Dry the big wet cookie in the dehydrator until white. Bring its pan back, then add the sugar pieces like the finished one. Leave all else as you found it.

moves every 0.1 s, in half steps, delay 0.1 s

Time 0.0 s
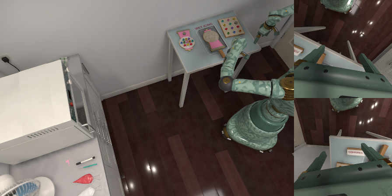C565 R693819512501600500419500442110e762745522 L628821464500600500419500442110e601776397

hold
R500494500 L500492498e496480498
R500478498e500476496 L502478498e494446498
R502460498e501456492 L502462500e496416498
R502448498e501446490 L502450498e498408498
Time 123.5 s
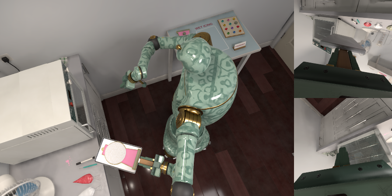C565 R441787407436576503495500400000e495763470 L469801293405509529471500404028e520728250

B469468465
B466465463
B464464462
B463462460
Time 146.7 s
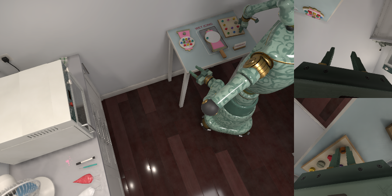C565 R677853565500600500480500402019e740766553 L560813450438519576423500436052e568762354

R468456493500498500500
R437462487500488500500
R409480480500478500500e433524514
R396494477500472500500
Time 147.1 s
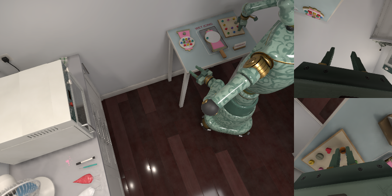C565 R670847564500600500483500401019e737766554 L560813450438519576423500436052e568762354

R394496477500470500500
R396498475500468500500
R396498477502468500500
R396500477502470500500
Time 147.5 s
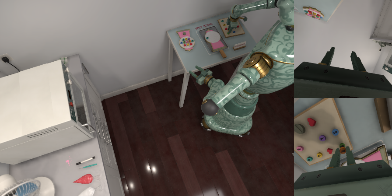C565 R648846559500600499504499400019e718772556 L560813450438519576423500436052e568762354

R394500477500470500500
R396504477500474502500
R398508477500480502500
R415512481
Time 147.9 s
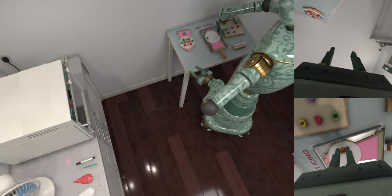C565 R623847554500600499527499404019e691777551 L560813450438519576423500436052e568762354

R437510487
R466506493502500502500
hold
hold
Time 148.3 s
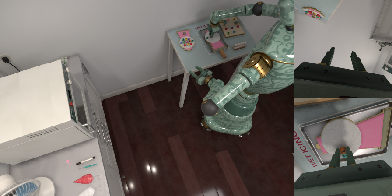C565 R612849551501600500530499405019e682778547 L560813450438519576423500436052e568762354

R502500500
hold
hold
R500502500500502500500
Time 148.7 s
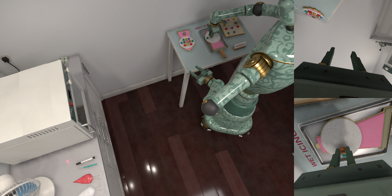C565 R612849551500600500530500405019e683778547 L560813450438519576423500436052e568762354

R500506498500504500500
R500514498
R500520498
R500514500
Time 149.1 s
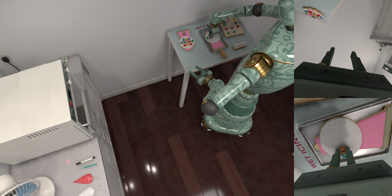C565 R612852551500600500528500404019e682779546 L560813450438519576423500436052e568762354

R500506500500500500513
hold
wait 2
R502496500
R502484500
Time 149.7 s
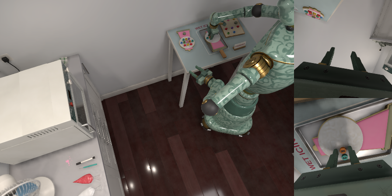C565 R612853551500600500528500404032e682779545 L560813450438519576423500436052e568762354

R504470504
R518466520500502500500
R539472537
R557484557500506500500
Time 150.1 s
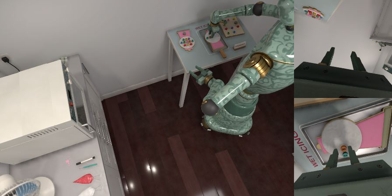C565 R613848552500600500528500404032e684777548 L560813450438519576423500436052e568762354

R567494568500510500500
R570498572500512500500
R570498570500512500500
R572498572500512500500
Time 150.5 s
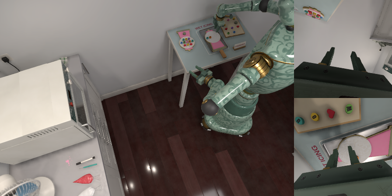C565 R628846568500600500521500402032e699774554 L560813450438519576423500437052e568762354

R572500572500512500500
R572502572500512500500
R570502572500512500500
R570506572500510500500
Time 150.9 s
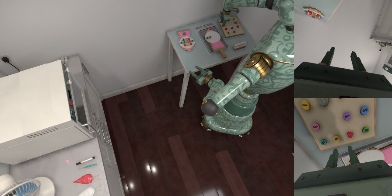C565 R641846581500600500513500401032e707773556 L560813450438519576423500437052e568762354

R566510570500506500500
R556514557
R543512544
R522506522
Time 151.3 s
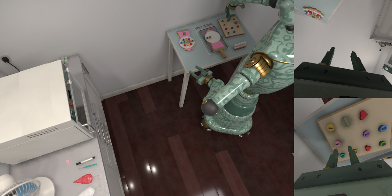C565 R655848595500600500508500400032e712772556 L560813450438519576423500437052e568762354

R507500507
hold
R500500500
hold
hold
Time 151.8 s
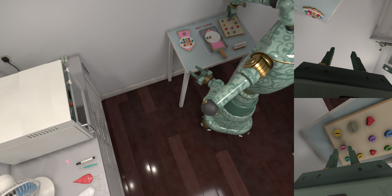C565 R658849598500600500508500400032e713772556 L560813450438519576423500436052e568762354

R502508498
R502516498
R502520500
R500516500
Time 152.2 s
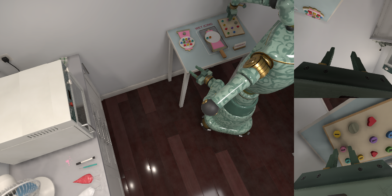C565 R658851598500600500508500400032e713772556 L560813450438519576423500436052e568762354

hold
R500502498
hold
R500500500500500500486
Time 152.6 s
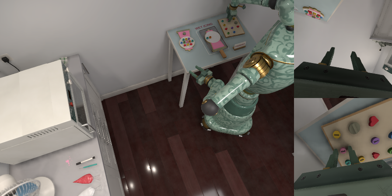C565 R658853598500600500508500400032e712773556 L560813450438519576423500436052e568762354

hold
R500498500
R500498500500500500497
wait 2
R496488496500500500496
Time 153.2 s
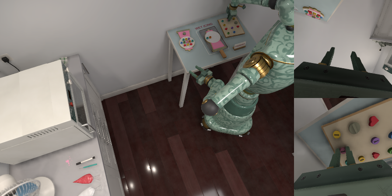C565 R658853598500600500508500400018e711773556 L560813450438519576423500436052e568762354

R489466487500500500508
R475458468500496500500
R454470446500492500500e496488506
R440486431500490500500
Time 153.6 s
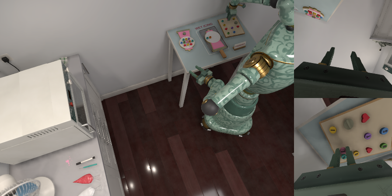C565 R654847593500600500510500401018e713771556 L560813450438519576423500436052e568762354

R434496426498488500500
R434500424498486500500
R434500426500486500500
R432500424500486500500
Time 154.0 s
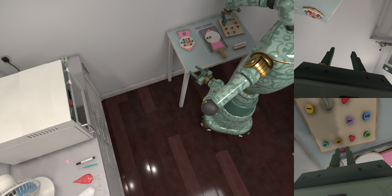C565 R639846576500600500520500402018e706773555 L560813450438519576423500436052e568762354

R434500424500486500500
R434504426500488500500
R434508426500492500500
R443512433
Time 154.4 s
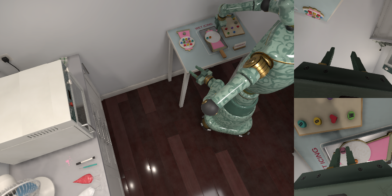C565 R626847563500600500528500404018e698775553 L560813450438519576423500436052e568762354

R454512448500498500500
R471510467
R487504485
hold
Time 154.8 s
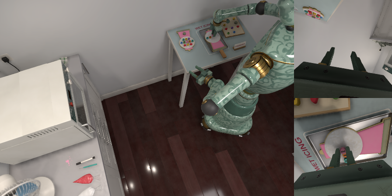C565 R618849553500600500529500404018e688778549 L560813450438519576423500436052e568762354

hold
hold
hold
R502502500500504500500
R504506500500506500500
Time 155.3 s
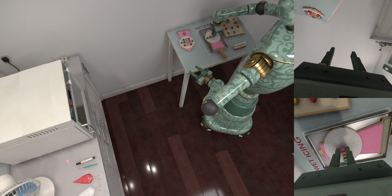C565 R618849553500600500529500404018e688778549 L560813450438519576423500436052e568762354

R502514500
R502518500500502500500
R500514500
R500508498500500500514
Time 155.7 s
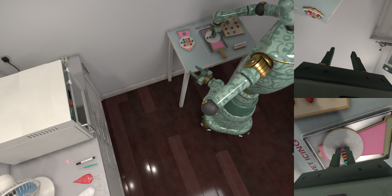C565 R618852553500600500526500403018e688779548 L560813450438519576423500436052e568762354

hold
R500502500
hold
R500496500
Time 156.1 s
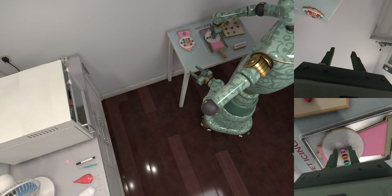C565 R618853553501600500526500404032e688780548 L560813450438519576423500436052e568762354

R500482498
R506470500
R530466506
R557474513500502500500
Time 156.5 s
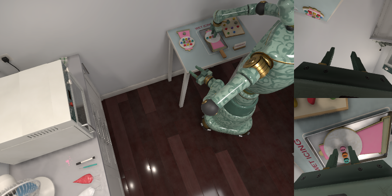C565 R619849553500600500526500404032e689778549 L560813450438519576423500436052e568762354

R581484517500504500500
R597496522500504500500
R600504522500504500500
R597512522498504500500
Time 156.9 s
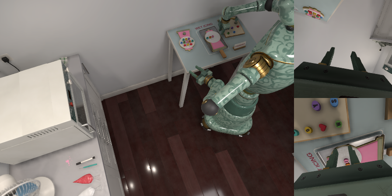C565 R639846558500600501524501403032e709775555 L560813450438519576423500437052e568762354

R583514519
R561514513
R534510507
hold
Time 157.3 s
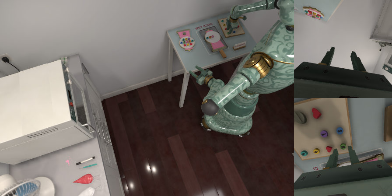C565 R652849560500600500523500403032e720773555 L560813450438519576423500437052e568762354

hold
hold
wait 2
R498508498
R498518496502502500500
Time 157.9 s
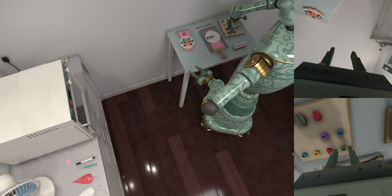C565 R652849561500600500523500403032e721773555 L560813450438519576423500436052e568762354

R498522496
R500518498
R500510500
hold
